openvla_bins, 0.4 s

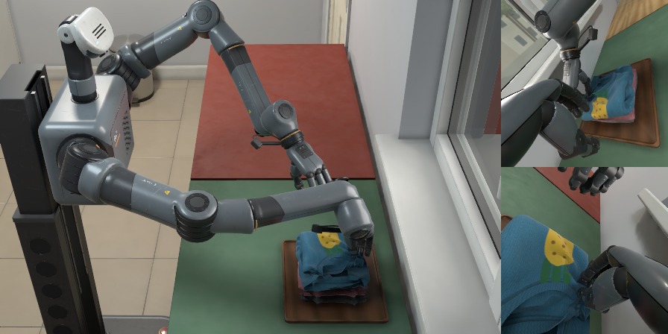R 267 219 1676, 11 83 55, 28 -56 78, 0, tips 17 45 121, 25 59 124, 6 56 124, -13 54 121. L 155 72 1739, 16 86 48, -59 -31 75, 46, tips 17 -16 123, 26 -78 125, 6 -78 125, -15 -78 121. Base. Camera 1224, -1 -81 -58

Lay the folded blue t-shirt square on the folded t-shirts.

128 125 125 128 128 128 0 128 129 127 128 128 128 128 128 128 128 127 128 128 128 128 128 128 128 121 128 128 128 128 128 128 128 128 128 128 128 128 128 128 128
